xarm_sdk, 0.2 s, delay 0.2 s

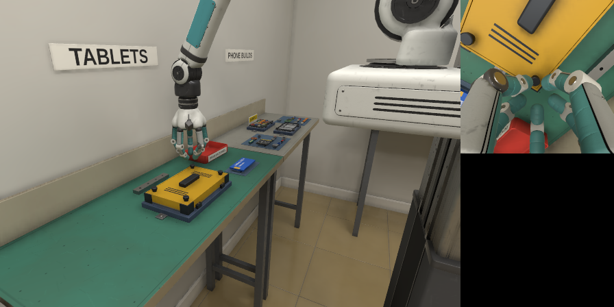R 591 -30 97, 0 0 -100, 95 -32 0, 28, tips 0 -22 147, 21 -7 147, 13 18 147, -13 18 147, -21 -7 147. Base. Camera 105 640 401, 43 -83 -35, -89 -46 1
arm.set_servo_cartesian([591.2, -30.2, 96.9, 180.0, 0.1, 71.6])
arm.set_gripper_position(151)
arm.move_thumb(0.0, -22.4, 146.7)
arm.move_index(20.9, -6.7, 146.9)
arm.move_middle(12.9, 17.7, 146.6)
arm.move_ring(-12.9, 17.7, 146.6)
arm.move_little(-20.9, -6.8, 146.9)
base.move(0.0, 0.0, 0.0)

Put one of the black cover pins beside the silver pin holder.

arm.set_servo_cartesian([589.9, -32.4, 90.1, 180.0, 0.1, 71.6])
arm.set_gripper_position(152)
arm.move_thumb(0.0, -22.3, 146.7)
arm.move_index(20.8, -6.6, 147.0)
arm.move_middle(12.8, 17.6, 147.0)
arm.move_ring(-12.8, 17.6, 147.0)
arm.move_little(-20.7, -6.6, 147.0)
base.move(0.0, 0.1, 0.0)
